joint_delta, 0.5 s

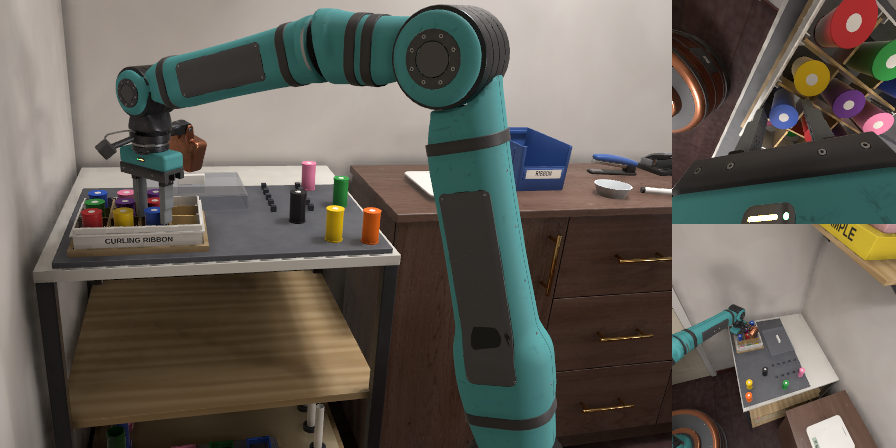R joints -30 12 95 0 74 89, 672 350 76, 0 0 -100, 86 51 0, 50. Camera -419 592 481, 81 -47 -35, -48 -88 6

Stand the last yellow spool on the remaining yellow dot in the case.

R508483471500545492500
